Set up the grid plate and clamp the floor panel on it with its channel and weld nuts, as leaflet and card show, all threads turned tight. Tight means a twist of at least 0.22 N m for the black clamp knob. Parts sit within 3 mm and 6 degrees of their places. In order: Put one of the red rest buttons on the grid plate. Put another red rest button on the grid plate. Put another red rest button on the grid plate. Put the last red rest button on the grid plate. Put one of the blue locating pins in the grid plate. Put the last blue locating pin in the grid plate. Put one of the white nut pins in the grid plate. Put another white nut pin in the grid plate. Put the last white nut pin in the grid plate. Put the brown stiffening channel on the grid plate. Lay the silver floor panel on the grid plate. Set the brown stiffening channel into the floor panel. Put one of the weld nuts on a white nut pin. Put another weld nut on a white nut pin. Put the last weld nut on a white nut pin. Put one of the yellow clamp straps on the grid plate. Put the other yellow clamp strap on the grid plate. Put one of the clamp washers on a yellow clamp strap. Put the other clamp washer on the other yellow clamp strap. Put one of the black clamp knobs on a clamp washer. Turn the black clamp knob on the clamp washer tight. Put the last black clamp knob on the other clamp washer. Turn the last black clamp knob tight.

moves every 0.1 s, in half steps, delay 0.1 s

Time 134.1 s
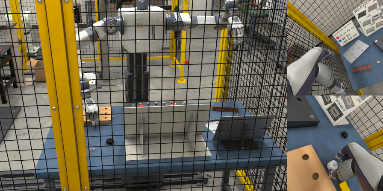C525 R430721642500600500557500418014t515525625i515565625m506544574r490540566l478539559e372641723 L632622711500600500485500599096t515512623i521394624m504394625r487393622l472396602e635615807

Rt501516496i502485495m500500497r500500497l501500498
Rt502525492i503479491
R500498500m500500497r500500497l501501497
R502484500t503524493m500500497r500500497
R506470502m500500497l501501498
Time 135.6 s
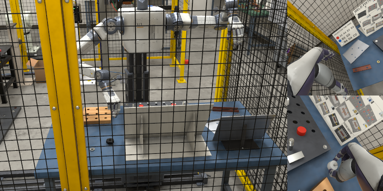C525 R462709648500600500557500418012t515527624i515563625m507544563r490542556l478541551e383656719 L632622711500600500485500599096t515512623i521394624m504394625r487393622l472396602e635614807

R609480521
R607480521
R605480521e582542466
R601482521
R589488518
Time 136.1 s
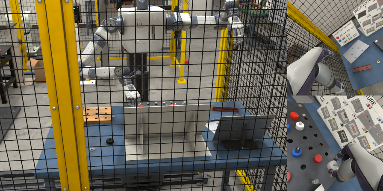C525 R492704654500600500557500418012t515527624i515563625m507545562r490543556l478541551e408673709 L632622711500600500485500599096t515512623i521394624m504394625r487393622l472396602e635614807

R577496516
R565514513
R553530511
R530540506
R512540503
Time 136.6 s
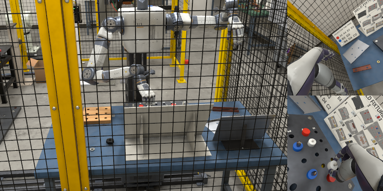C525 R510707657499600500557500418012t515527624i515563625m507545562r490543556l478541551e422678708 L632622711500600500485500599096t515512623i521394624m504394625r487393622l472396602e635614807

R502526502
hold
R500500500
hold
hold
R500504500
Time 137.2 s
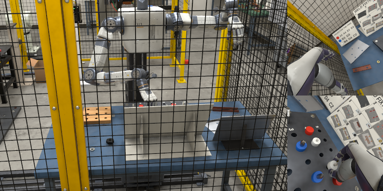C525 R511711657500600500557500418012t515527624i515563625m507545562r490543556l478541551e422679709 L632622711500600500485500599096t515512623i521394624m504394625r487393622l472396602e635615807

R500508500
R500512500
R500514500
R500518500
R500518500
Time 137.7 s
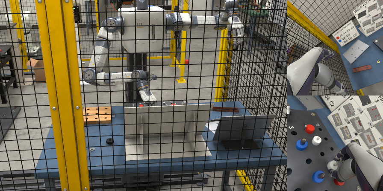C525 R511715657500600500557500418012t515527624i515563625m507545562r490543556l478541551e422680711 L632622711500600500485500599096t515512623i521394624m504394625r487393622l472396602e635615807

R500512500
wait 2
Rt503518495i503484495
Rt501506499i501495499
Rt500499500i500501500
Rt500497500i500503500
Rt500495500i500505500
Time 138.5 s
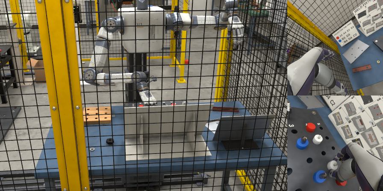C525 R511716657500600500557500418015t515525624i515565625m507545562r490543556l478541551e422680711 L632622711500600500485500599096t515512623i521394624m504394625r487393622l472396602e635615807

Rt500495500i500507500m500499505r500498504l500500503
Rt500497500m500498507l500499503
Rt500499500i500503500m500498508r500498507l501498506
R500498500t500501500m499500506l500499504
R498484500m499501505r500500502l500500503
